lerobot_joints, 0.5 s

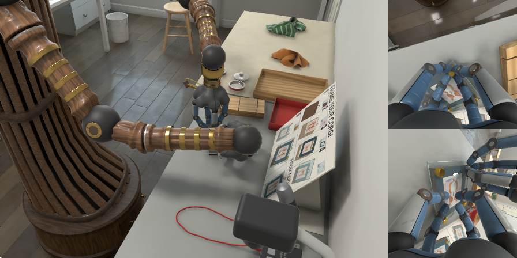R joints 23 39 -27 63 65 -103 -46, 747 -137 56, -15 73 -67, 59 61 53, 29, tips 0 -24 179, 24 0 179, 0 24 179, -24 0 178. L joints 18 70 -98 89 69 -82 5, 653 -46 43, 1 0 -100, -37 93 0, 13, tips 0 14 179, 17 0 179, 0 -18 178, -15 0 179. Torso joints 360. Base. Camera 772 -1023 822, -14 76 -63, 98 20 2
{"right_j1.pos": 22.6, "right_j2.pos": 38.5, "right_j3.pos": -27.1, "right_j4.pos": 63.0, "right_j5.pos": 65.3, "right_j6.pos": -102.8, "right_j7.pos": -46.1, "right_grip.pos": 15, "right_thumb_x.pos": 0.0, "right_thumb_y.pos": -24.0, "right_thumb_z.pos": 179.1, "right_index_x.pos": 23.8, "right_index_y.pos": -0.3, "right_index_z.pos": 178.8, "right_middle_x.pos": 0.4, "right_middle_y.pos": 24.2, "right_middle_z.pos": 179.0, "right_ring_x.pos": -24.0, "right_ring_y.pos": -0.3, "right_ring_z.pos": 178.3, "left_j1.pos": 18.2, "left_j2.pos": 69.9, "left_j3.pos": -97.7, "left_j4.pos": 88.7, "left_j5.pos": 69.1, "left_j6.pos": -82.2, "left_j7.pos": 5.3, "left_grip.pos": 6, "left_thumb_x.pos": 0.0, "left_thumb_y.pos": 14.1, "left_thumb_z.pos": 178.7, "left_index_x.pos": 16.7, "left_index_y.pos": -0.2, "left_index_z.pos": 179.0, "left_middle_x.pos": 0.0, "left_middle_y.pos": -18.2, "left_middle_z.pos": 178.5, "left_ring_x.pos": -15.4, "left_ring_y.pos": 0.0, "left_ring_z.pos": 179.0, "t1.pos": 359.8, "forward.pos": 0.0, "left.pos": 0.0, "turn_left.pos": 0.0}

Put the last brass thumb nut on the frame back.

{"right_j1.pos": 22.6, "right_j2.pos": 38.5, "right_j3.pos": -27.1, "right_j4.pos": 63.0, "right_j5.pos": 65.3, "right_j6.pos": -102.8, "right_j7.pos": -46.0, "right_grip.pos": 15, "right_thumb_x.pos": 0.0, "right_thumb_y.pos": -24.2, "right_thumb_z.pos": 179.4, "right_index_x.pos": 23.9, "right_index_y.pos": -0.3, "right_index_z.pos": 178.7, "right_middle_x.pos": 0.4, "right_middle_y.pos": 24.0, "right_middle_z.pos": 179.0, "right_ring_x.pos": -24.8, "right_ring_y.pos": -0.3, "right_ring_z.pos": 178.6, "left_j1.pos": 17.2, "left_j2.pos": 74.4, "left_j3.pos": -102.4, "left_j4.pos": 88.1, "left_j5.pos": 73.8, "left_j6.pos": -77.4, "left_j7.pos": -49.4, "left_grip.pos": 0, "left_thumb_x.pos": 0.0, "left_thumb_y.pos": 7.3, "left_thumb_z.pos": 175.0, "left_index_x.pos": 4.4, "left_index_y.pos": -0.1, "left_index_z.pos": 172.6, "left_middle_x.pos": -0.1, "left_middle_y.pos": -6.3, "left_middle_z.pos": 172.0, "left_ring_x.pos": -2.5, "left_ring_y.pos": -1.5, "left_ring_z.pos": 172.0, "t1.pos": 359.6, "forward.pos": 0.0, "left.pos": 0.0, "turn_left.pos": 0.0}
